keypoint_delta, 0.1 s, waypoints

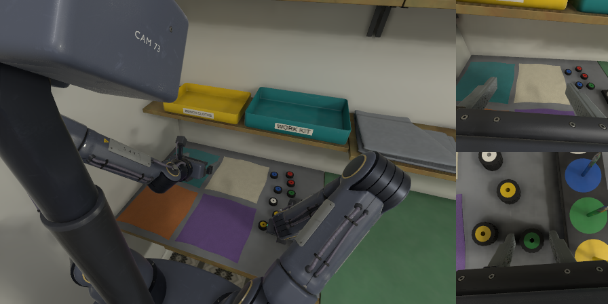R 214 800 514, 15 88 44, 94 0 -33, 54. L -87 536 631, 35 44 83, 92 0 -38, 110. Base. Camera 819, 1 62 78, 100 -1 0

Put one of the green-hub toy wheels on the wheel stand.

R500500500524500492475500509 L500501499 B501500500
